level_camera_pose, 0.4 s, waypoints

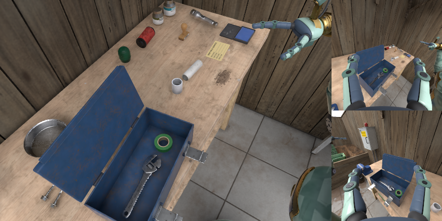R 184 275 358, -96 7 -27, -27 2 96, 83, tips 0 -49 96, 0 49 97. L -58 242 -30, -17 7 98, 97 -18 18, 83, tips 0 50 96, 0 -49 97. Camera 713, -3 81 59, 100 4 0
R546569340404507473473502596083t500500500i500500500 L486560242483507598597482518083t500500500i500500500

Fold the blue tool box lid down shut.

R541570339405512472471498596065t500512500i500488500
